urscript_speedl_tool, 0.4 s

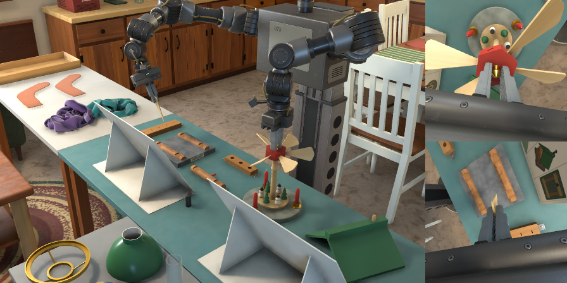R -235 686 1690, 33 93 -18, -85 21 -48, 2. L 197 678 1275, 0 100 0, 66 0 75, 15. Base. Camera 912, 0 46 89, 100 1 0

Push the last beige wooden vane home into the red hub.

speedl(in_tool([0.209, -0.104, 0.066, 0.24, 0.48, 0.28]), a=5) # right
rq_move(255) # right
speedl(in_tool([0.000, 0.002, 0.000, -0.02, 0.01, 0.63]), a=5) # left
rq_move(255) # left
set_base([0.000, 0.000, 0.000])
